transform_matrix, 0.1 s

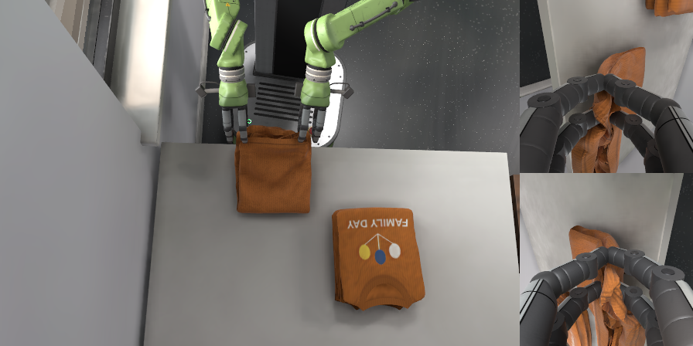R 413 -97 86, 70 17 -69, -68 -10 -72, 0, tips 19 -3 147, 18 6 148, -18 8 149, -18 -9 148. L 382 79 86, 72 2 -69, 68 10 72, 0, tips 19 2 147, 18 -7 148, -18 -9 148, -18 9 148. Base. Camera 779 22 1203, -24 -4 -97, -17 99 0
right matrix: 0.191 -0.684 0.704 0.413 -0.980 -0.096 0.173 -0.097 -0.051 -0.723 -0.689 0.086; gripper: 0.000; thumb: 0.019 -0.003 0.147; index: 0.018 0.006 0.148; middle: -0.018 0.008 0.149; ring: -0.018 -0.009 0.148
left matrix: -0.088 0.685 0.723 0.382 0.994 0.102 0.025 0.079 -0.057 0.722 -0.690 0.086; gripper: 0.000; thumb: 0.019 0.002 0.147; index: 0.018 -0.007 0.148; middle: -0.018 -0.009 0.148; ring: -0.018 0.009 0.148
base: 0.000 0.000 0.000

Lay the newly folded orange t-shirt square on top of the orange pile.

right matrix: 0.190 -0.688 0.700 0.412 -0.980 -0.096 0.172 -0.097 -0.051 -0.719 -0.693 0.090; thumb: 0.019 0.021 0.132; index: 0.018 -0.029 0.123; middle: -0.018 -0.031 0.123; ring: -0.018 0.029 0.123
left matrix: -0.088 0.687 0.721 0.381 0.995 0.101 0.026 0.079 -0.055 0.720 -0.692 0.091; thumb: 0.019 -0.022 0.132; index: 0.018 0.029 0.124; middle: -0.018 0.029 0.123; ring: -0.018 -0.029 0.123
